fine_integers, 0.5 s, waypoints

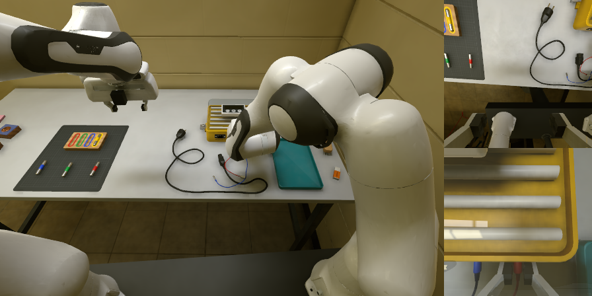R 621 -172 50, 44 -3 -90, -7 -100 0, 13. L 512 253 315, 0 0 -100, 0 -100 0, 80. Camera -84 -5 735, 69 -4 -72, -6 -100 0
62132,-17196,4958,30446,-1024,7078,1331,51186,25251,31479,31415,-1,1,8000

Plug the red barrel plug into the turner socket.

61144,-17186,6736,30415,-1051,7131,2432,51183,25234,31482,31416,-1,1,8000
